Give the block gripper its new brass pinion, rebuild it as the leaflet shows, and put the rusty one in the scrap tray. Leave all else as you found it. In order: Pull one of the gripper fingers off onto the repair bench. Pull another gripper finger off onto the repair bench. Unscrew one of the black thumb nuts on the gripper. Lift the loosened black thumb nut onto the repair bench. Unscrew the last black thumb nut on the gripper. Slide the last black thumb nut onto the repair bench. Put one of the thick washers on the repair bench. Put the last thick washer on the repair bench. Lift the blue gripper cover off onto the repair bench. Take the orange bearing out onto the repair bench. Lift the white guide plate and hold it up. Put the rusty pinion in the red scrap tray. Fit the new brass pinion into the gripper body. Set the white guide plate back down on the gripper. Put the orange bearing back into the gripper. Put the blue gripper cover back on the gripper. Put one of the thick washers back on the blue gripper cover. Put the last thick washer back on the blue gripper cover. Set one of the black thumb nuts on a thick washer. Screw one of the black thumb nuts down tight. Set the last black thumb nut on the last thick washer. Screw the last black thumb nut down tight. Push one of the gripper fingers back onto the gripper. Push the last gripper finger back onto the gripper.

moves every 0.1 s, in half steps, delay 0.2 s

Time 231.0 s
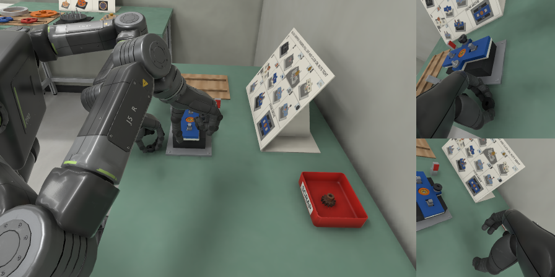C538 R497594372500600500587500550055t515512625i524582625m506582625r490540566l479539559e455578290 L462637408500600500418500443020t516470624i524435625m506435625r490460562l479461555e444571470

hold
Lr500499497l500499498
hold
hold
Lt501479493r500499499l500499499
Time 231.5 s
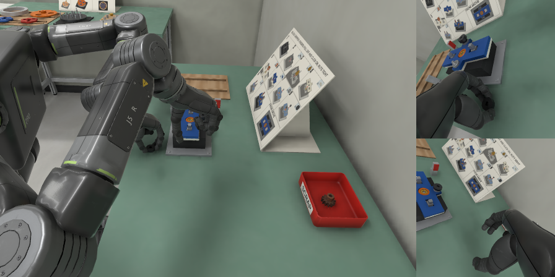C538 R497594372500600500587500550055t515512625i524582625m506582625r490540566l479539559e455578290 L462637408500600500418500443020t516470624i523435625m506436625r490460558l479460553e444571470

L498494500
L498486500
L498470502r499499499l500499499
L498452502e494452497
L503430508500496500500e486424502
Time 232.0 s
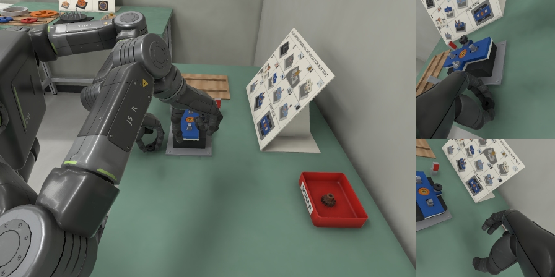C538 R497594372500600500587500550055t515512625i524582625m506582625r490540566l479539559e455578290 L462636408500600500418500443020t515470624i523435625m506435625r490458557l478459551e444570470

L510412513500490500500e478410501
L523406527500486500500e470416518
L540422546500486500500e470440532
L558448562500486502500
L567478572500486502500
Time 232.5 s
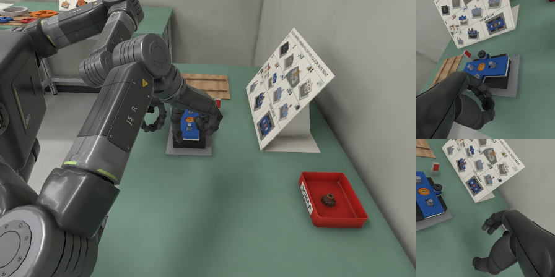C538 R497594372500600501587500550055t515512625i524582625m506582625r490540566l479539559e455578291 L466617412500600500422500437020t515470624i523435625m506435625r490458556l478458551e440553472

L565500569500484500500
L551514556500484498500
L530514535500488498500
L512508517
hold
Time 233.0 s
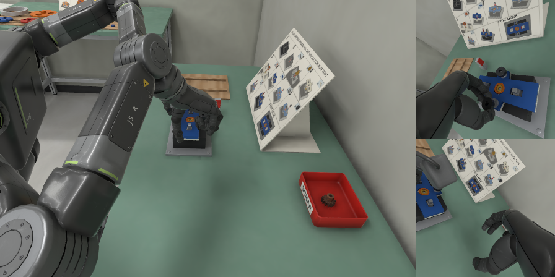C538 R497595372500600500587500550055t515512625i524582625m506582625r490540566l479539559e455578291 L481614427499600500431499428020t515470624i523435625m506435625r490458556l478458551e436552482

L496498500
hold
hold
hold
hold
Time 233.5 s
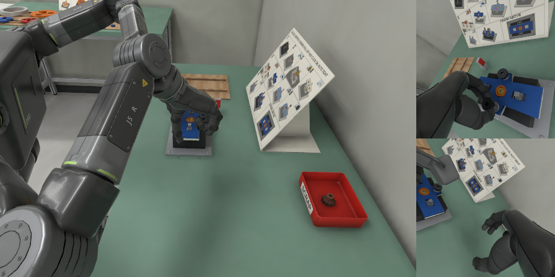C538 R497594372500600500587500550055t515512625i524582625m506582625r490540566l479539559e455578290 L482615428500600500432500427020t515470624i523435625m506435625r490458556l478458551e436553482

hold
hold
hold
hold
hold
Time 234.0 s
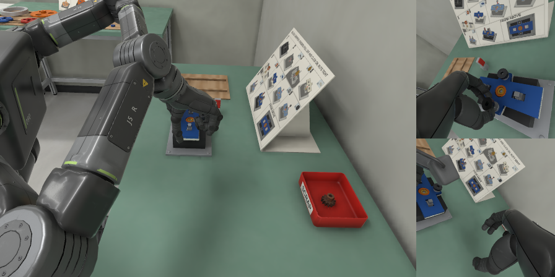C538 R497594372500600500587500550055t515512625i524582625m506582625r490540566l479539559e455578290 L482615428500600500432500427020t515470624i523435625m506435625r490458556l478458551e436553482

hold
hold
L498500500500500498500t502476492i498513496m500513495r500499500
L496502498500500496500t503468487i498517494m500516493
L496510498t503467486i498518493m499517492
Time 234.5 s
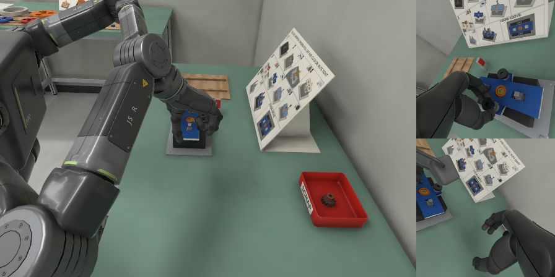C538 R497594372500600500587500550055t515512625i524582625m506582625r490540566l479539559e455578290 L482615428500600500432500427020t515470624i523436625m506435625r490458556l478458551e436553482

L498514500t503466485
L498510502m499518492
L498504502500508500500
L498500502500546500500e482494532
L498500502502586500500
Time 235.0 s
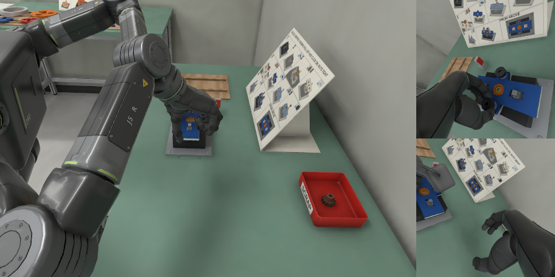C538 R497594372500600500587500550055t515512625i524582625m506582625r490540566l479539559e455578290 L482618428502600500431501427018t514469624i525437625m505436625r490457556l478458551e436554482

L496500502502610500500
L498500502500610500500t504474490i497512496m500513495e448522589
L498500500500574498500t501491498i499504499m500505499
Lt500501500i500499500m500499500
Lt499501500
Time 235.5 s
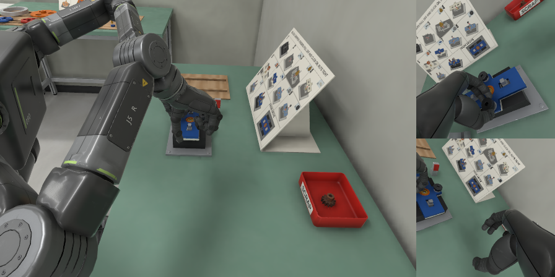C538 R497594372500600500587500550055t515512625i524582625m506582625r490540566l479539559e455578291 L482618428501600500400501494019t515470624i524437625m506436625r490457556l478458551e428556498

L498500500t499501500i500498500m500498500
Lt500501500i500498500m500498500
Lt500506500i500494500m500494500r500501501l500501501
Lt500508499i500494500m500492499r500501502l501503503
Lt501506500m500495500r500502506l501502505
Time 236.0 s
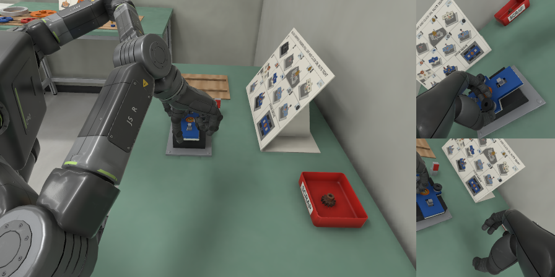C538 R497594372500600500587500550055t515512625i524582625m506582625r490540566l479539559e455578290 L482618428502600500400502500025t514473625i524434625m506433626r490457556l478458551e426557501

Lt501502500m501499500r500501504l500501503
L498498498i499499500l500499504
L498496482500500502500t500499500r500502503l501501504
L500494470500502504500r500502503l501501504
L513496476r500501503
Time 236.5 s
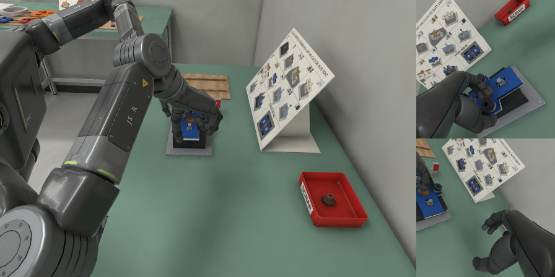C538 R497594372500600500587500550055t515512625i524582625m506582625r490540566l479539559e455578290 L482618428502600500400502500037t515479624i524428625m506428625r490459561l478460556e426557501

L526498499r500500502
L521498540e486500518
L502496570r500499501
L470496568r500499501
L449498542t493493499
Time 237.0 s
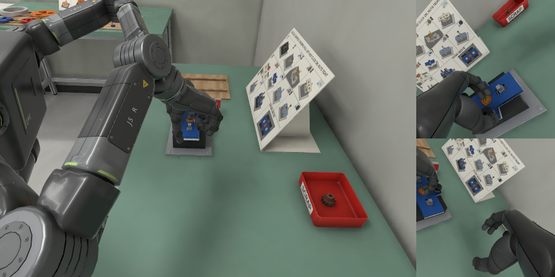C538 R497595372500600501587500550055t515512625i524582625m506582625r490540566l479539559e455578290 L486618427500600500400500501041t521483625i523428625m507428625r490461565l479461559e428557498

L454500489500500500500t498497499
L478498450t500499500
L494498430
L499500428e542490445
L521500459i501507499e528496462
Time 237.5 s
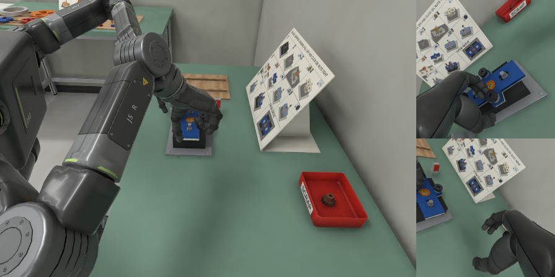C538 R497594373500600500587500550055t515512625i524582625m506582625r490540566l479539559e455578291 L479617432501600500400501499039t514478624i522422626m507428625r490460566l479461559e423556504

L547498502i500501500m500506499e509504491
L542498551m500501500
L513498577
L472500570
L449500540t494493499
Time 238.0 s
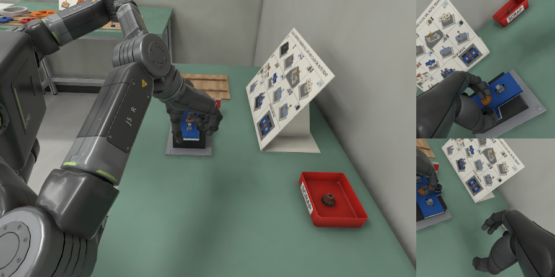C538 R497594372500600501587500550055t515512625i524582625m506582625r490540566l479539559e455578290 L485618427500600500400500501040t520483625i524428625m507428625r490460566l479461559e428556498

L454500487
L478496450t500499500e526488467
L494498430e540484447
L499500428
L521500459i501507499
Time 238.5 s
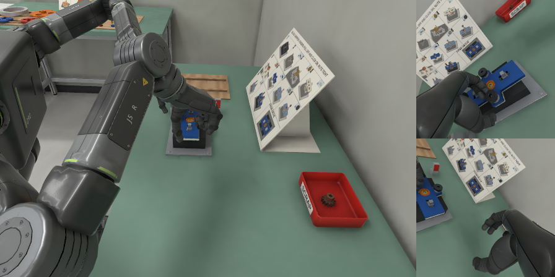C538 R497594373500600500587500550055t515512625i524582625m506582625r490540566l479539559e455578290 L479618430501600500400501500039t515478624i523421626m506427626r490460566l479461559e423557504

L547498502i500501500m500506498
L542498551m500501499
L513498577e464506549
L472498568
L449498540t493493499m500500501
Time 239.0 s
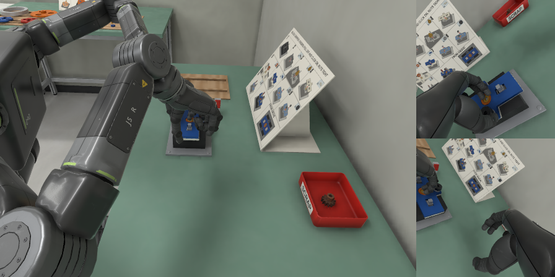C538 R497594372500600501587500550055t515512625i524582625m506582625r490540566l479539559e455578290 L485618427500600500400500501040t521483625i523428625m506428625r490460566l479461559e428557498

L454500487t498498499
L478498450
L494498430t501500500
L499500428e542490445
L521498459i501506500e527494460
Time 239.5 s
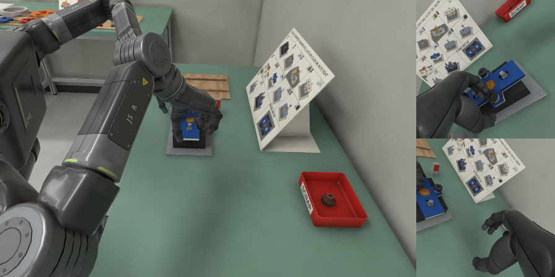C538 R497594373500600500587500550055t515512625i524582625m506582625r490540566l479539559e455578290 L479618430501600500400501500040t514478624i523421626m506427626r490460566l479461559e423557504

L547498502i500502500m500506498
L542498551i500501500m500501499
L513500577i500499500
L472498568t497499500
L449500540t493493499e463496541
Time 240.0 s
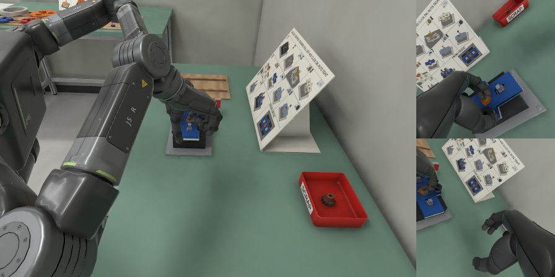C538 R497594372500600501587500550055t515512625i524582625m506582625r490540566l479539559e455578290 L485618427500600500400500501040t521483625i524429625m506428625r490460566l479461559e428557498

L454498489t498497500
L478498450t500499500
L493498428
L499498428i501506499
L521498459i500506499
